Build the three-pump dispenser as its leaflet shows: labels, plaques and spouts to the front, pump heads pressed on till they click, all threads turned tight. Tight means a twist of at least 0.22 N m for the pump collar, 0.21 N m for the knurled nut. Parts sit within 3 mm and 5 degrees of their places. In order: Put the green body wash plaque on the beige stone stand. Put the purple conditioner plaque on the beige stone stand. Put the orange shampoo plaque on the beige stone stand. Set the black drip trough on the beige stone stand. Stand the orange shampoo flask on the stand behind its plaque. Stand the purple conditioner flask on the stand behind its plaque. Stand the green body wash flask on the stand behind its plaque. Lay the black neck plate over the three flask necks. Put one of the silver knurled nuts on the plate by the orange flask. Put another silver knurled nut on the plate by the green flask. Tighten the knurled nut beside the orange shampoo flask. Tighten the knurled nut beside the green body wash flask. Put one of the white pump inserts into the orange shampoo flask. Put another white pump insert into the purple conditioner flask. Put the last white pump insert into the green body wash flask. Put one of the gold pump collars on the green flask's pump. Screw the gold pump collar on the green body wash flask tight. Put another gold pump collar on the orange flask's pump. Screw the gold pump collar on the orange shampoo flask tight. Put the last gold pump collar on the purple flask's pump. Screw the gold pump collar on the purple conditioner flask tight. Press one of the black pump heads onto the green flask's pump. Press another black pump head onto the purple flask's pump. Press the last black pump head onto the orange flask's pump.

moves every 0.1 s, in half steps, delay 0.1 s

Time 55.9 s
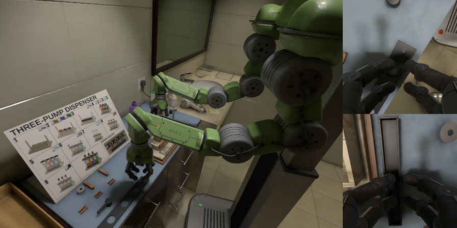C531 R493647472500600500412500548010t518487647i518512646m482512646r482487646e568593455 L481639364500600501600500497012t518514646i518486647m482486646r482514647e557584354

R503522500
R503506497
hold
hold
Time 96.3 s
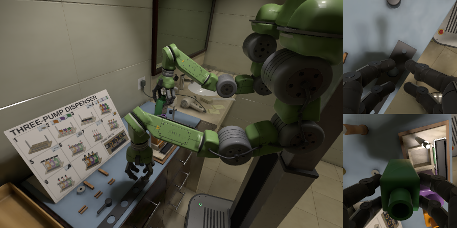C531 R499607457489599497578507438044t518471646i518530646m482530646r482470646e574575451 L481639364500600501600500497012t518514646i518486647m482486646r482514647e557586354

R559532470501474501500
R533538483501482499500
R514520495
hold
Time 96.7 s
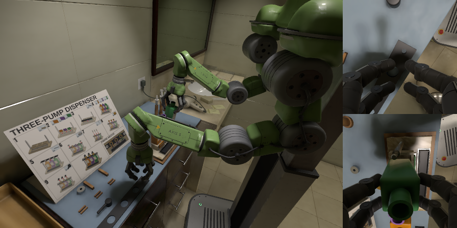C531 R510613451488599497587509452044t518471646i518530646m482530646r482470646e587582448 L481639364500600501600500497012t518514646i518486647m482486646r482514647e557585354

hold
hold
hold
hold
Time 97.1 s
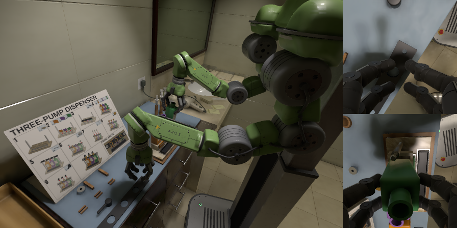C531 R510613451489599497587509452044t518471646i518530646m482530646r482470646e588582448 L481639364500600501600500497012t518514646i518486647m482486646r482514647e557585354

hold
R503498500
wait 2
R503496500
R503498500
R501508501
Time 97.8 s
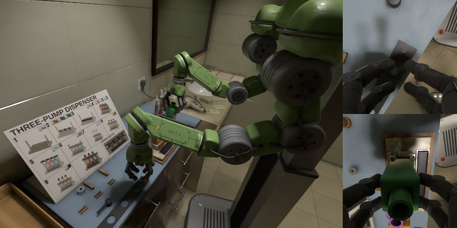C531 R510613451489599497587508452044t518471646i518530646m482530646r482470646e588582448 L481639364500600501600500497012t518514646i518486647m482486646r482514647e557585354

R500516503500498503500
R506512503
R507504502500500500500
R501504499500500494500
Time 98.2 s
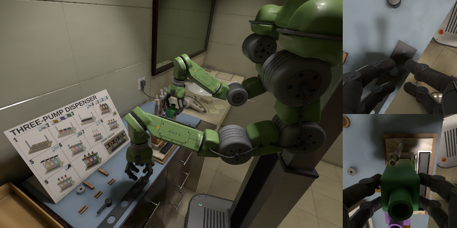C531 R510616452488599497588509453044t518471646i518530646m482530646r482470646e589584448 L481639364500600501600500497012t518514646i518486647m482486646r482514647e557585354

R492506497503500489500
R485508495505500485500
R483508494505500485500
R489504497503500492500
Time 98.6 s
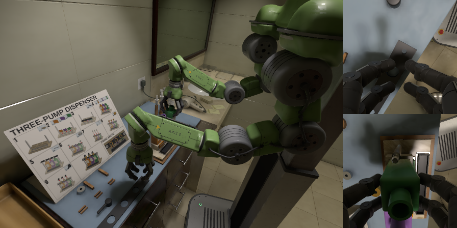C531 R508618451497600499588502453044t518471646i518530646m482530646r482470646e584582449 L481639364500600501600500497012t518514646i518486647m482486646r482514647e557585354

hold
hold
hold
R501512499
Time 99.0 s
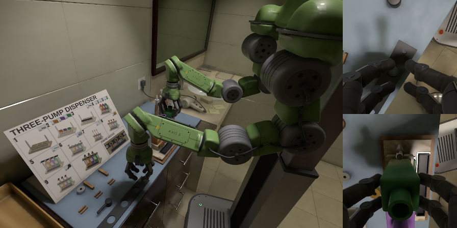C531 R507619451499600500588501453044t518471646i518530646m482530646r482470646e581580448 L481639364500600501600500497012t518514646i518486647m482486646r482514647e557585354

R500526500
R500524500
R501514499500500500500e503502500
Re503496500
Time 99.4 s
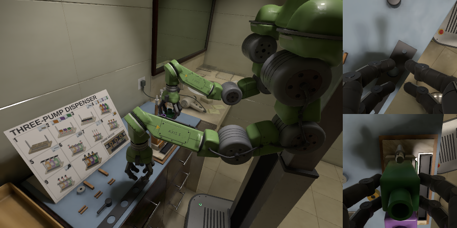C531 R507623451499600500588500453044t518471646i518530646m482530646r482471646e581583448 L481639364500600501600500497012t518514646i518486647m482486646r482514647e557585354

R503498500
hold
hold
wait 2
R503500500t500511498i500482496m500482496r500517496 L490494480496510501500t500496500i500505500m500505500r500495500
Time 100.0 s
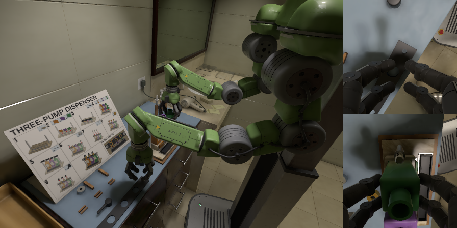C531 R507624451499600500588500453044t518471646i518530646m482530646r482470646e582583448 L481639364500600501600500497012t518514646i518486647m482486646r482514647e557585354

Rt500500499i500499500m500499500r500501500 L477490456493522504500
Rt500499500i500501500m500501500r500499500 L466488439491532505500t500496500i500505500r500495500
Rt500499500i500502500m500502500r500499500 L459488429490538504500t500496500i500505500m500505500r500495500
Rt500499500i500502500m500502500r500499500 L455494424489540502500t500496500i500505500m500505500r500495500
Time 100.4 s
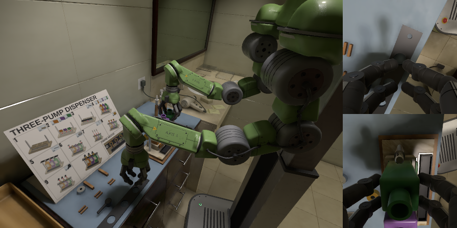C531 R507624451499600500588500453047t518468646i518532646m482532646r482468647e582583448 L476638356498600497598502483004t518510646i518490647m482490646r482510647e554585353

R503494500t500498500i500502500m500502500r500498500 L458504427487538504500t500496500i500505500m500505500
R501470501500504500500t500494500i500505500m500505500r500494500 L471522448490530504500t500499500i500503499m500503499r500497499
R497442506500510500500 L487534471491522502500t500493497i500511495m500511495r500488495
R478428520500520500500r500496500 L498526489494512503500t500496498i500507497m500507497r500493497
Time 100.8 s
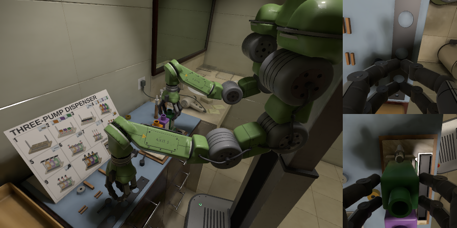C531 R507621451499600500588501452053t518466646i518534646m482534646r482466647e581581448 L467639341495599490590501457000t518507647i518493647m482493647r482507647e547587350

R459430538500530500500m500502500
R460452563500536500500 Lm500506498
R476478584500536500500 Lt500497499i500505498m500505498
R507502594500536500500
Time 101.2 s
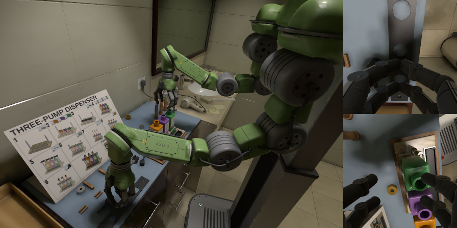C531 R500608459499600500576500435059t518462646i518537646m482538646r482462647e572572451 L467643339493599488588500452000t518507646i518494647m482494647r482506647e548589350

R535514595500536500500
R552522590501536501500 Lr500495497
R557524583503536500500
R550522573501532499500
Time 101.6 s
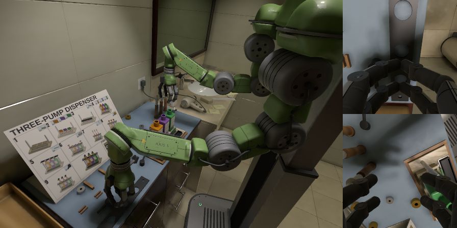C531 R505610479499600499556500417059t518462646i518538646m482538646r482462647e574574456 L467643340493599488588500452000t518507647i518494647m482494647r482506647e548589350

R540518558501526499500 L500500500r500495498
R522512534501514499500
hold
R503498500 Lt500498499i500504498m500504498
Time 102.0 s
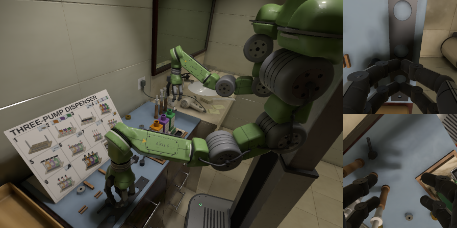C531 R513614492500600500539500408059t518462646i518538646m482538646r482462647e578578458 L467643340493599488588500452000t518507647i518494647m482494647r482506647e548589350

hold
hold
Lm500504498
L503498500t500497498r500495498
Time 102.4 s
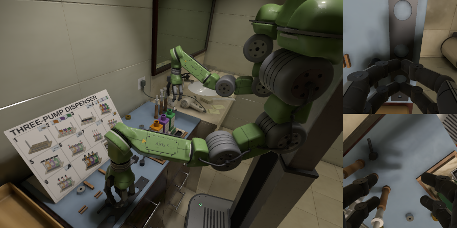C531 R513614492500600500539500408059t518462646i518538646m482538646r482462647e578577458 L467643340493599488588500452000t518507647i518494647m482494647r482506647e548589350

hold
L503498500
Lt500498499
hold
Lm500504498r500496498
L503508500
L504522499
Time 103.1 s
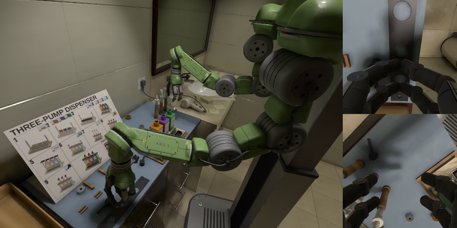C531 R513614492500600500539500408059t518462646i518538646m482538646r482462647e578577458 L467643340493599488588500452000t518507646i518494646m482494646r482506647e548589350

L504532499
L501536499
L501534499
L503526500m500503498
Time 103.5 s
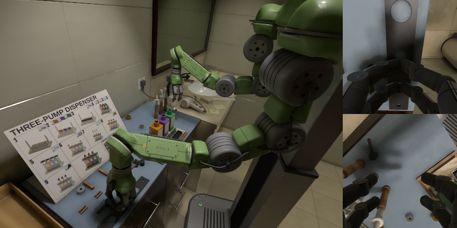C531 R513614492500600500539500408059t518462646i518538646m482538646r482462647e578577458 L467649340493599488588500452000t518507646i518494646m482494646r482506646e549591350

L503516500500500500500
L503508500
L505504506t500495498i500507497m500508497r500492497
L511504515t500488494i500516491m500517491r500483491
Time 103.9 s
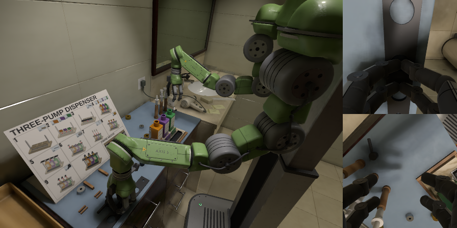C531 R513614492500600500539500408059t518462646i518538646m482538646r482462647e578577458 L467653340493599488588500452000t518507646i518495646m482493646r482506646e549592350

L516502523t500483491i500523486m500524486r500476486
L519502526i500523487m500524487
L516490521r500477487
L509470510
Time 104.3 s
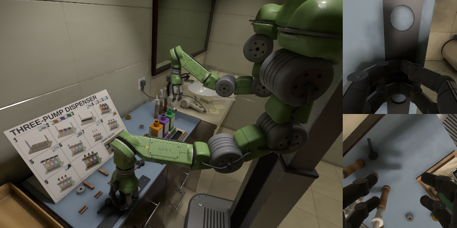C531 R513614492500600500539500408059t518462646i518538646m482538646r482462647e578577458 L469653344493599488588500452000t518506645i518496645m482494645r482505645e551592351

L503454503
L500450500t500484492i500523487m500524487r500476487
L501462499
L501482499
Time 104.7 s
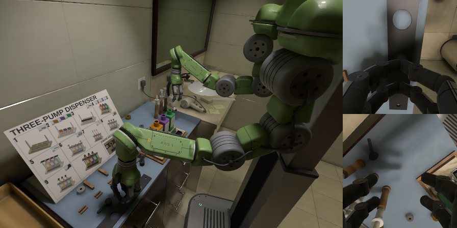C531 R513614492500600500539500408059t518462646i518538646m482538646r482462647e578577458 L470645345493599488588500452000t518506645i518496645m482495645r482505646e551590352

hold
hold
L503498500t500489495i500519490m500519490r500481490
Lt500507503i500498502m500498501r500502501
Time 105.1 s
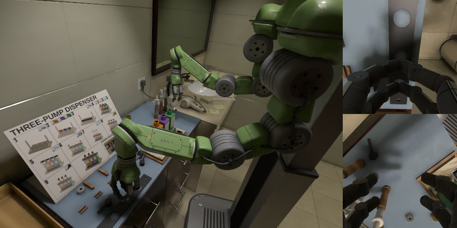C531 R513614492500600500539500408059t518462646i518538646m482538646r482462647e578577458 L470643345493599488588500452000t518506645i518495646m482495646r482505646e551589352

Lt500537508i500472507m500470507r500537508
Lt500556505i500446506m500446506r500561504
Lt500557497i500444501m500442500
Lt500532494i500460496m500460495r500536494
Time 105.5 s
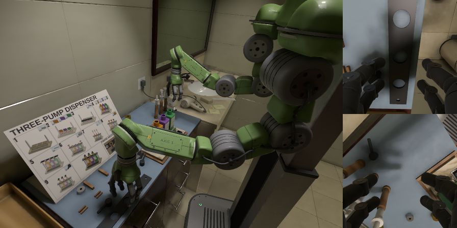C531 R513614492500600500539500408059t518462646i518538646m482538646r482462647e578577458 L470643345494599488588500452074t518550654i518460654m482458654r482547654e551589352

Lt500517494i500475493m500477493r500520493
Lr500511495
hold
Lt501496500i500499499m500500499r500499499
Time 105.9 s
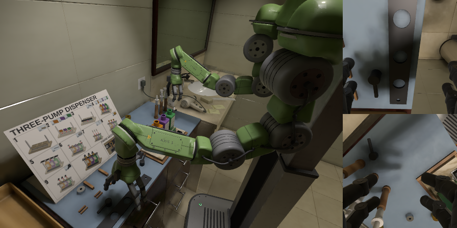C531 R513614492500600500539500408059t518462646i518538646m482538646r482462647e578577458 L470643345494599488588500452126t518575647i518428648m482428647r482573647e551589352

L503500500501500499500t501485501i500507500m500508500r500492500
L503502500503500497500t500486500i500512500m500512500r500488500
L501502501504500499500t500490500i500511500m500511500r500488500
L503502500504500499500t500494499i500510499m500511499r500489499
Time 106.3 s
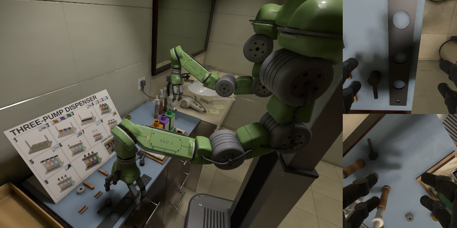C531 R513614492500600500539500408059t518462646i518538646m482538646r482462647e578577458 L471643345495599489588500452109t518561647i518436647m482436647r482564647e551589352

L503502500503500497500t500496500i500510500m500511500r500489500
L503502500503500497500t500496500i500511500m500511500r500488500
L503502503506500497500t500495500i500511500m500512500r500487499
Lt500493500i500511498m500512496r500488495
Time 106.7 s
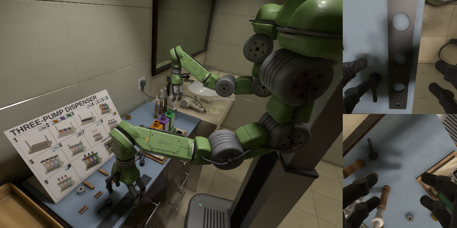C531 R513614492500600500539500408059t518462646i518538646m482538646r482462647e578577458 L471644346496600492588499452091t519555647i518448647m482449647r482550647e550589351

L501500501504500499500t500492500i500511493m500512491r500488489
L503502500504500499500t500492499i500512487m500511486r500493491
L503504500503500497500t500491496i500505493m500504493r500496493
L503504500503500497500t500491492i500504493m500503494r500497495
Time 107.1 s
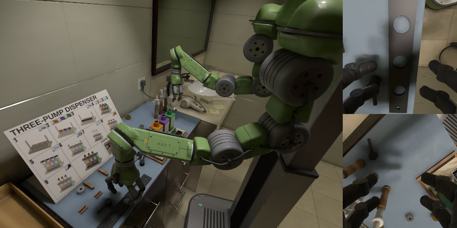C531 R513614492500600500539500408059t518462646i518538646m482538646r482462647e578577458 L471645346498600495588500452065t519546646i518464638m482465636r482536637e549588351

L503504500t500491489i500502495
L503504500503502500500t500495493
L503504500504502499500t500497495i500501498
L503504500t500497497
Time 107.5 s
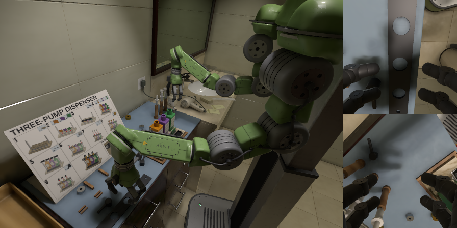C531 R513614492500600500539500408059t518462646i518538646m482538646r482462647e578577458 L471646346499600498587500452052t518535636i518467632m482467632r482533633e549588350

L503504500501500499500t500498501i500505499m500505498r500495498
L501504501501500499500t500501501i500500501m500500499r500500499
Lt500500499i500501500m500501500r500499500
Lt500499497i500498501m500497501r500502501
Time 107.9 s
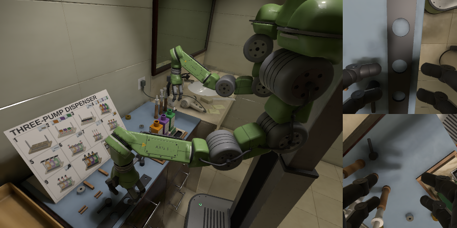C531 R513614492500600500539500408059t518462646i518538646m482538646r482462647e578577458 L471647346500600499587499452049t518534635i518469632m482469631r482531631e548588350

Lm500498501
hold
L503502500i500499500r500501500
L503522500503500500500
L501546499
L503550497
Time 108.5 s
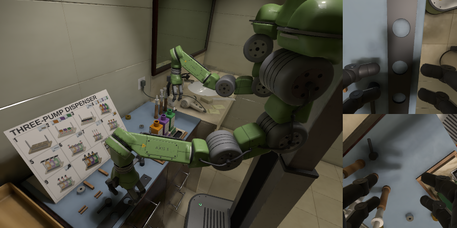C531 R513614492500600500539500408059t518462646i518538646m482538646r482462647e578577458 L471649347500600500588500452049t518533632i518467632m482467632r482533632e548589350

L503542500e500520500
L501524499
L503508500
hold
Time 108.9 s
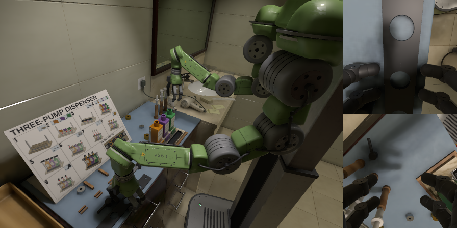C531 R513614492500600500539500408059t518462646i518538646m482538646r482462647e578578458 L471657346500600500587500452049t518533632i518467632m482467632r482533632e548593350

hold
Lt500498499i500502499m500502499r500498499
Lt500495499i500505499m500505499r500495499
hold
Lt500497499
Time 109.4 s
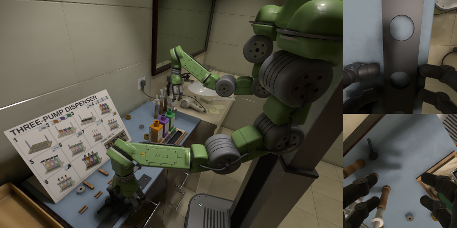C531 R513614492500600500539500408059t518462646i518538646m482538646r482462647e577578458 L471658346500600500587500452048t518532632i518468632m482468631r482533631e548593350

Lt500496500i500506500m500505500r500495500
Lt500494500m500505500r500495500
Lt500498500i500506500m500505500r500495500
Lt500500499i500503499m500502499r500498499
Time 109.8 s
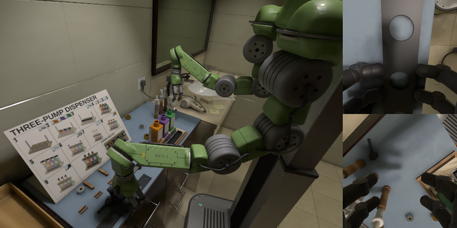C531 R513614492500600500539500408059t518462646i518538646m482538646r482462647e578578458 L471658347500600500587500452037t518526631i518473631m482473631r482527631e548593350

Lt500498498i500507497m500506497r500495498
L503496497i500506497
L504486499
L504478499m500504499
L500472500t500497499i500505498m500505499r500494498
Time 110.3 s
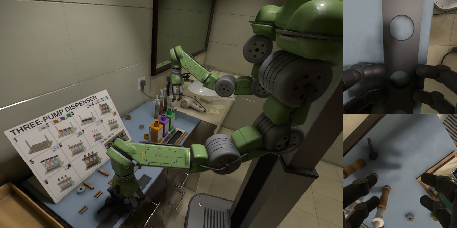C531 R513614492500600500539500408059t518462646i518538646m482538646r482462647e578578458 L471657346500600500588500452036t518526631i518475630m482475630r482526630e549592350

L500480500t500496498i500506497m500506498
Li500507497m500507498r500493497
Lt500495498i500508497m500508497r500492497
Lt500494498i500509497m500509497r500491496
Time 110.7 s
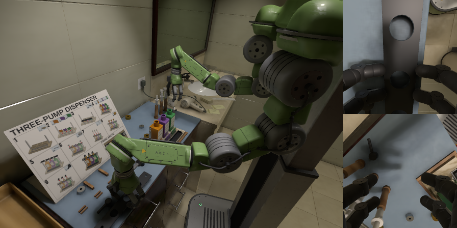C531 R513614492500600500539500408059t518462646i518538646m482538646r482462647e578578458 L471653346500600500587500452035t518526630i518475630m482475630r482526630e548591350

L504496502i500510496r500490495
L513480520501500501500t500493497i500511496m500510496r500489495
L525462542504500504500i500512495m500511495r500488495
L535448560503500506500
L541440571503500506500t500492496i500513494m500513495r500486494
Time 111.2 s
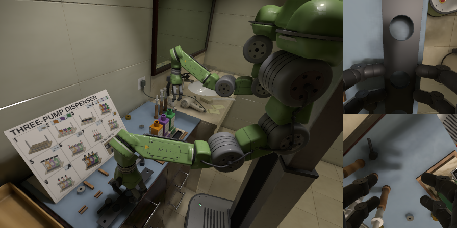C531 R513614492500600500539500408059t518462646i518538646m482538646r482462647e578578458 L474649351498600501587502452035t518526631i518475630m482475630r482526630e552590351

L543436577505500506500t500491496i500514493m500514494
L544434579505500506500t500490496i500515493m500515494r500485493
L542436578505500506500
L540438580505500506500e525482507
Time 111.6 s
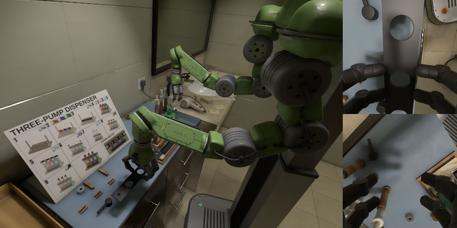C531 R513614492500600500539500408059t518462646i518538646m482538646r482462647e577578458 L482636367493600504587508452035t518526630i518475630m482475630r482526630e562587354

L540440583504500504500e518484508
L537444585504500504500
L533448589505500506500
L532452592505500506500e497490514
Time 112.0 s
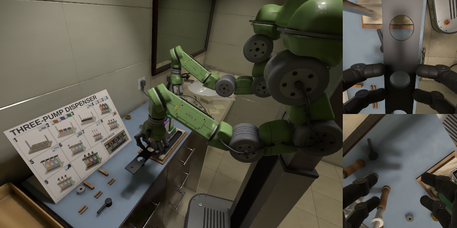C531 R513614492500600500539500408059t518462646i518538646m482538646r482462647e577577458 L490623385488599506587514452035t518526631i518475630m482475630r482526630e567583355

L530454595505500506500e491494519
L527458598505500506500e483494526
Re500498500 L524462600505500506500e477496534
L521468600505500506500e477496540
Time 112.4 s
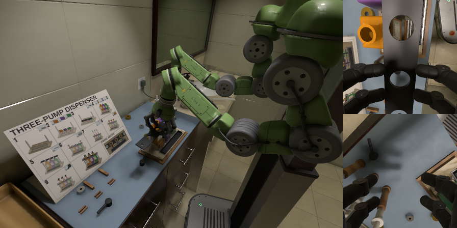C531 R513614492500600500539500408059t518462646i518538646m482538646r482462647e577578458 L496613406483598509586520453035t518526631i518475630m482475630r482526630e565581359

L519470601505500506500e478488544
R501498499 L519478599505500506500e484486545
Re499498501 L518502579505500506500e491498535
L513526553504500504500
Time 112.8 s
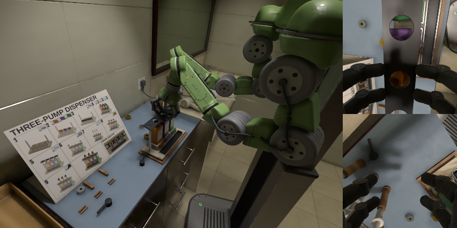C531 R513614492500600500539500408059t518462646i518538646m482538646r482462647e578577458 L499607428478597512585525454035t518526631i518475630m482475630r482526630e560579369

L507526526
hold
hold
hold
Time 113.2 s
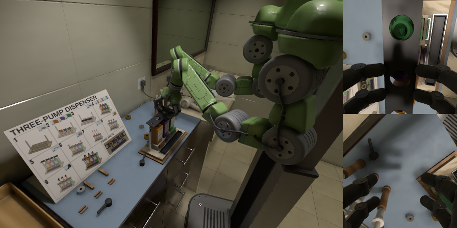C531 R513614492500600500539500408059t518462646i518538646m482538646r482462647e578577458 L501611436476596513585527454035t518526631i518475630m482475630r482526630e560580372

L500498497501500501500
hold
L501506499
L500518497
